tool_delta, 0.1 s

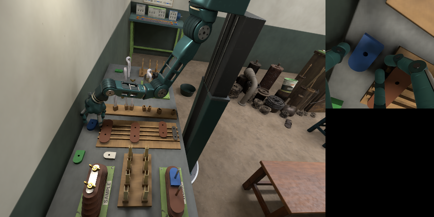R -250 670 625, 0 100 0, 100 0 7, 51, tips 0 -64 153, 16 9 153, -16 9 153. Base. Camera 699, 10 64 76, 99 -16 0

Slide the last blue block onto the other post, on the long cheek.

R500500512500500500501t500500500i500500500m500500500 B500500500
